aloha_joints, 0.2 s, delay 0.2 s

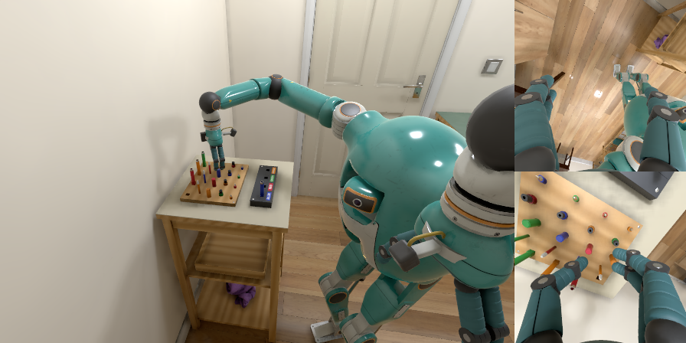R joints 91 84 -69 94 -80 90 116, 492 -375 990, -1 1 -100, -10 100 1, 35, tips 0 -27 146, 12 26 147, -12 25 147. L joints 28 126 15 106 -47 103 -59, 317 371 1203, 0 0 -100, 0 -100 0, 126, tips 0 75 145, 12 -74 147, -12 -74 147. Torso joints 456. Base. Camera 562 499 1525, -21 -81 -55, -97 26 -1
[0.486, 2.205, 0.266, 1.850, -0.816, 1.802, -1.037, 1.00, 0.000, 0.075, 0.145, 0.012, -0.074, 0.147, -0.012, -0.074, 0.147, 1.581, 1.465, -1.203, 1.636, -1.394, 1.575, 2.017, 0.28, 0.000, -0.027, 0.146, 0.012, 0.026, 0.147, -0.012, 0.025, 0.147, 0.456, 0.000, 0.000, 0.000]

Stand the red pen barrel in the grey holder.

[0.485, 2.206, 0.266, 1.849, -0.816, 1.802, -1.038, 1.00, 0.000, 0.075, 0.145, 0.012, -0.074, 0.147, -0.012, -0.074, 0.147, 1.624, 1.247, -1.223, 1.097, -1.473, 1.625, 1.689, 0.28, 0.000, -0.027, 0.146, 0.012, 0.026, 0.147, -0.012, 0.025, 0.147, 0.456, 0.000, 0.000, 0.000]
